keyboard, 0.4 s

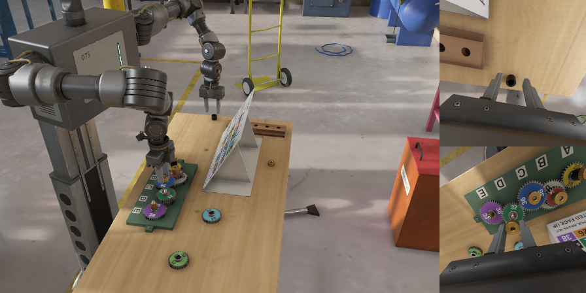R -214 855 1076, 0 100 0, 38 0 93, 28. L -56 923 1653, 0 100 -1, -96 0 27, 44. Base. Camera 988, -1 56 83, 100 2 0

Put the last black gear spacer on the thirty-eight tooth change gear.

R> x27 L> d6 f11 w22 q4
